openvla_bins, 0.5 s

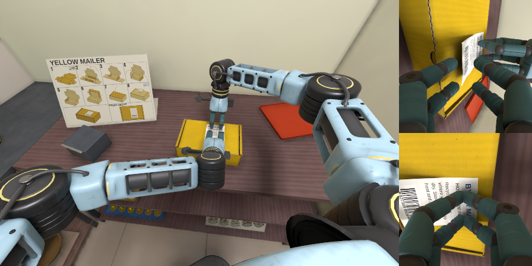R 70 -32 687, -3 79 61, 15 -60 79, 0, tips 19 -6 131, 19 3 129, -19 3 129, -19 -6 131. L 53 36 588, 13 -21 97, 9 -97 -23, 19, tips 19 18 131, 19 -17 131, -19 -16 131, -19 17 131. Base. Camera 573, 0 -68 -74

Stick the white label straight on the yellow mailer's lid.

128 129 128 128 128 128 0 128 130 126 128 125 125 128 126 125 128 131 125 125 147 121 129 128 129 43 128 128 128 128 128 128 128 127 128 128 128 128 128 128 128
